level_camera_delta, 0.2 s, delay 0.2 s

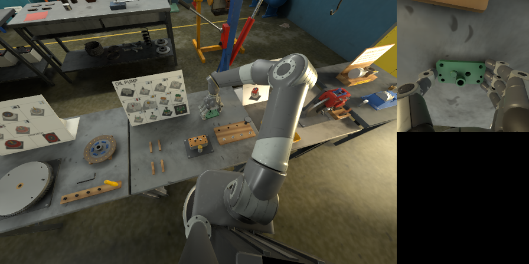R 90 767 605, -1 100 0, -93 -1 -36, 107, tips 0 -70 176, 30 58 178, 0 60 178, -30 56 178. Base. Head 8 60. Camera 791, 0 87 50, 100 0 0

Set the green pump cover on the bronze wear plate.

R495463485500501500485t500516501i500490500m500493500r500490500 B500500500 E500500
